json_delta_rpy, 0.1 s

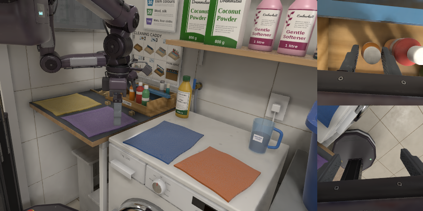R 384 -222 1044, 0 0 -100, 0 -100 0, 110. L 487 418 936, 29 24 -93, 64 -77 0, 41. Base. Camera 367 -879 1321, 21 91 -35, 98 -19 8

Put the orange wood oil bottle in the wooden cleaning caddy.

{"left": {"position": {"x": 0.1, "y": -0.2, "z": -0.7}, "grip": 0.38}}
